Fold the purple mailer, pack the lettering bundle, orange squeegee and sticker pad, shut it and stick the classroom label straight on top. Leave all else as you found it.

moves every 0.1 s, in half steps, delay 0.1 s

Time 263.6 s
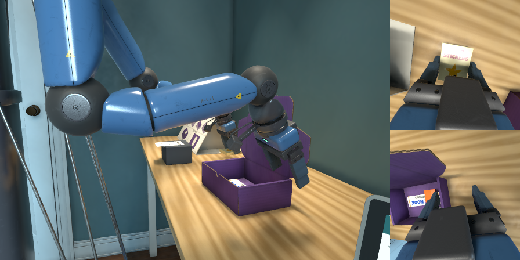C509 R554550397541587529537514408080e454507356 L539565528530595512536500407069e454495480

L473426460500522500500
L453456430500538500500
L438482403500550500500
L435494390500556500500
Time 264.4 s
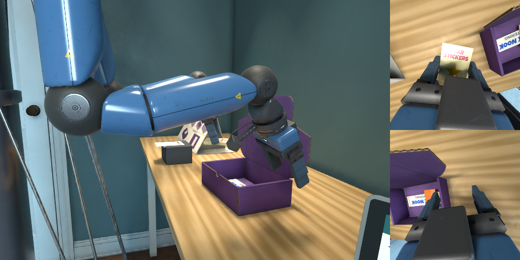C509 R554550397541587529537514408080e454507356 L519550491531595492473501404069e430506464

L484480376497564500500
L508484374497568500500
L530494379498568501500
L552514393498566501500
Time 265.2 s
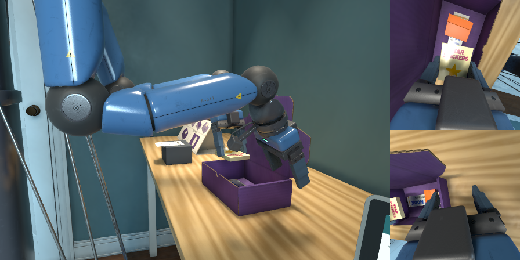C509 R554550397541587529537514408080e454507356 L529552447513595470408499460069e440504459

hold
hold
hold
L501518502
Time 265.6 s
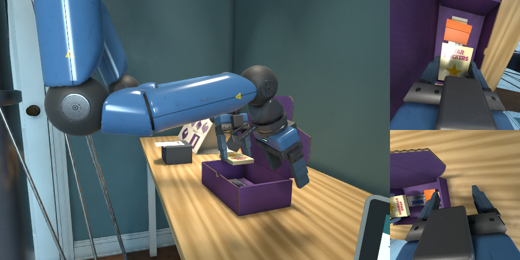C509 R553550397541587529537514408080e454507356 L530553445511595470407500464069e444503458

L503538503
L501554502
L500560500
L499552498
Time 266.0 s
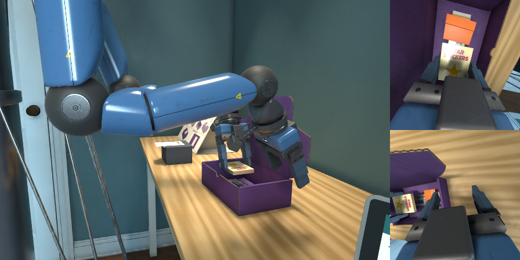C509 R554550397541587529537514408080e454507356 L531563445511595470407499464069e444502458

L500538500
L498528501
L498522501
L500512500
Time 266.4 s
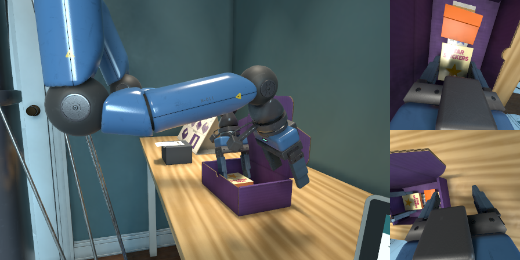C509 R554550397541587529537514408080e454507356 L530571445511595470407500464069e445502458

hold
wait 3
L500500500500502500513
hold
hold
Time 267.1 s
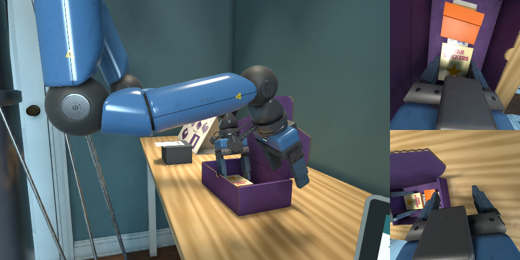C509 R554550397541587529537514408080e454507356 L531572445511595470407500464069e445502458

hold
hold
hold
L500486500
L500464500
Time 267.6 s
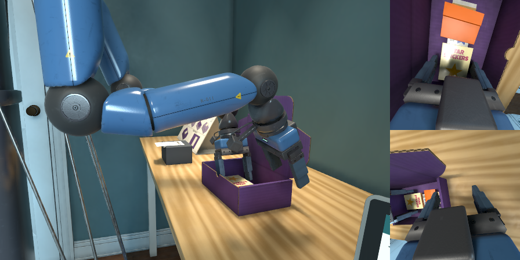C509 R554550397541587529537514408080e454507356 L531572445511595470406500465082e446502458

L497438500
L497416500
L481414515500498497500
L450430543501498494500
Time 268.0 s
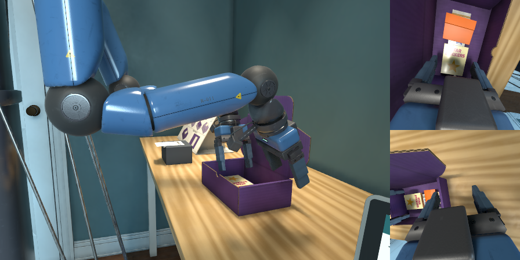C509 R554550397541587529537514408080e454507356 L530559445511595470407500465082e444503458

L431448570502498493500
L434458590502498490500
L453462606505496488500
L473464615510490487500
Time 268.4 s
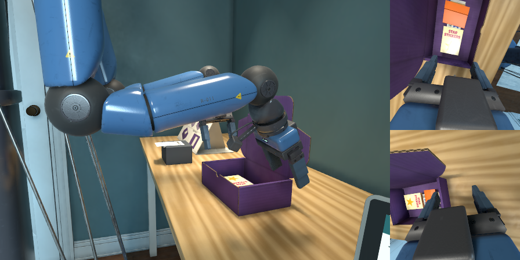C509 R554550397541586529537514408080e454507356 L518546459518594471407506463082e431506460

L502464610511488488500
L536460597511492488500
L556462565510502487500
L558472520507514489500
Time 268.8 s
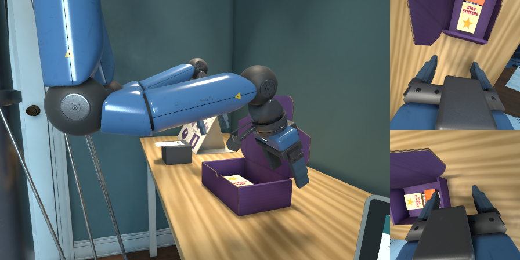C509 R553550397541586529537514408080e454507356 L517539480528594478411517458082e431505464

L542484497502514493500
L519494495500508497500
L503498497
hold
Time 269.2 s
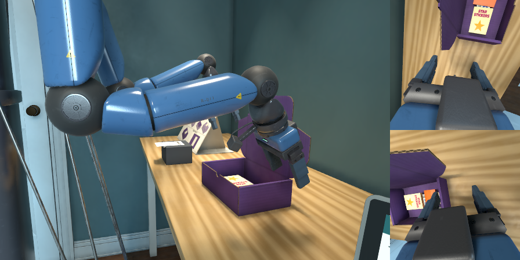C509 R554550397541587529537514408080e454507356 L528534485532592479409524465082e439504467

hold
R504492499495482497503 L505500488
R509484498491462492500 L512500474
R512478498488446489500 L516500463
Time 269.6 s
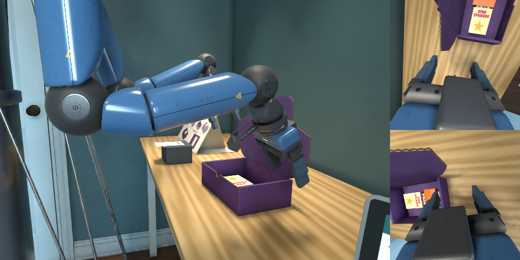C509 R554549397540587530542512410080e454507356 L528533484533592479409524466082e439504466

R512476498485438489500 L517498455
R513476497484434487500 L515498459
R513476497483432486500 L511498470
R513474497483432486500 L504500483
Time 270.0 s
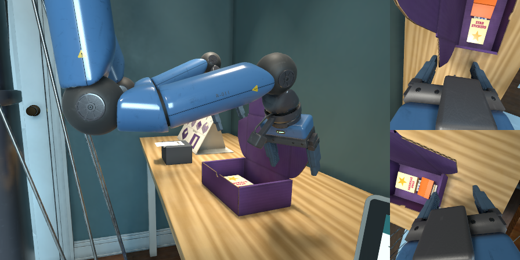C509 R556545396534587537573501432083e461507358 L531533476532592479409524466082e440503464

R513474497484434487500 L501500494
R512474495483434488500
R512476495481434487500
R512476495484434487500
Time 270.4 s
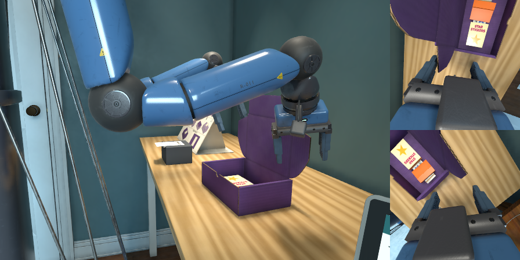C509 R559539396521589540598484484083e471506359 L532533473532592479409524466082e440503464

R509476498485436489500
R497482521490454490500
R486490545493474495500
R482494554497490497500
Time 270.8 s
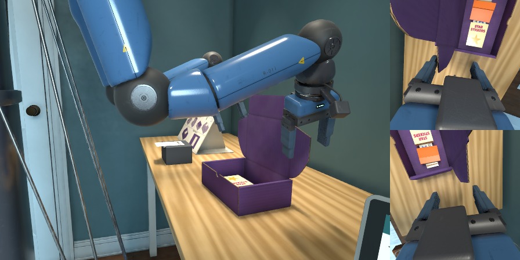C509 R561534397511592538593476530083e479504361 L532533473532592479409524466082e440503464

R483496548
R487498529500500500500
hold
hold
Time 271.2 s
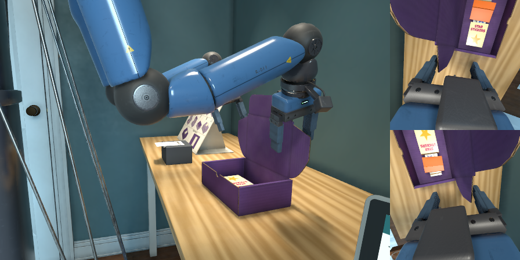C509 R557533406511592537591476534083e478504363 L532533473532592479409524466082e440503464

hold
hold
hold
R498500501500500500460 L500500500500500500460
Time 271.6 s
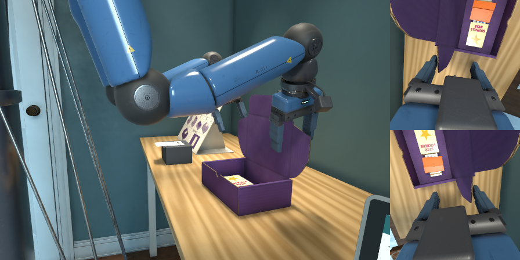C509 R557533406511592537591476534083e478504363 L532533473532592479409524466082e440503464

R498502501500500500460 L501500502500500500460
R500502500500500500460 L501500502500500500460
R502500499500500500460
R500498500500500500460
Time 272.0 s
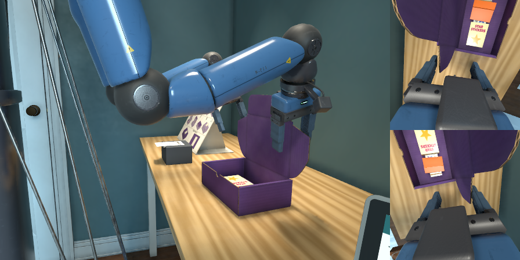C509 R557534407511592537591476534066e478504363 L532534473532592479409524466082e440503464

R500500500500500500460 L499500498500500500460
R500500500500500500460 L499500498500500500460
R500500500500500500468 L500498500500500500460
L500498500500500500460
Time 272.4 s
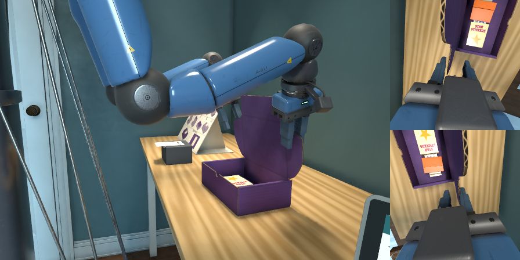C509 R558534406511592537591476534018e478504363 L532534473532592479409524466042e440503464

R497500500 L500500500500500500460
L500500500500500500470
R500500500502504499500 L499500498500498500500
R494500499506518501500 L495500497496482498500
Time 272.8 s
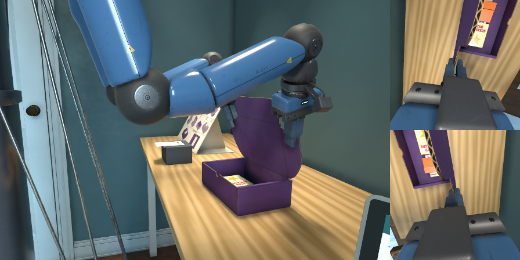C509 R557534406510592537591476534002e478504363 L532534473532592479409524466003e440503464

R489502499507536502500 L489502493492464496500
R483502498511552504500 L487502490489450496500
R482502500514560507500 L487502487486440496500
R481502502512564508500 L489502486485436497500
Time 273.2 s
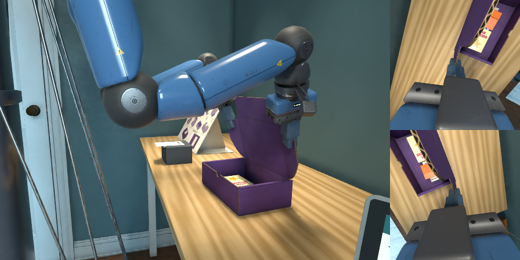C509 R556534406518590539597477509002e472505361 L531534472539591483421523443002e434505462

R482504507512564508500 L490502485485434497500
R484504508512564508500 L494504484486436499500
R485502510512564508500 L496502483486436499500
R485502513512564508500 L498500481486436499500
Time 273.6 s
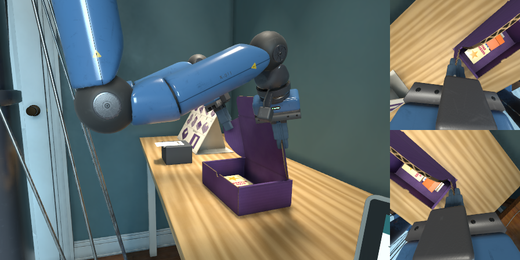C509 R552535407531588535591484461002e462507359 L528535469546588494458516411002e426506459

R486500514511564507500 L499500480487436497500
R487502516512564505500 L502500480487436497500
R487502516514562504500 L502502480488438495500
R483506514516556497500 L496504480490444488500
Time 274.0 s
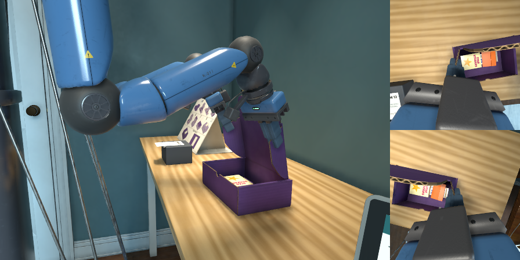C509 R549535410542587525561494421002e458507358 L528535465548588508506506400002e424507457

R479510509518548488500 L489510480495452478500
R473520499520528473500 L479520484503472466500
R467528488518508462500 L470526486513492459500
R467530485514500460500 L467528488517500460500
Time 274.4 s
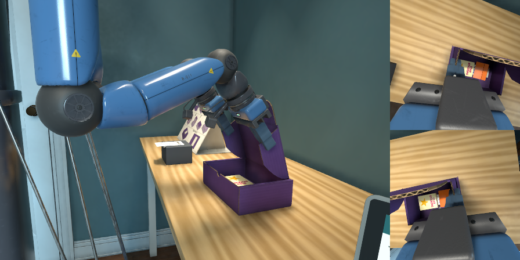C509 R545537412558579520531501405002e449507352 L526537461557579523539498408002e415507457

R473526489512498467500 L472524492515502467500
R485518494508498481500 L486516496509502480500
R496510498502498493500
R503504500
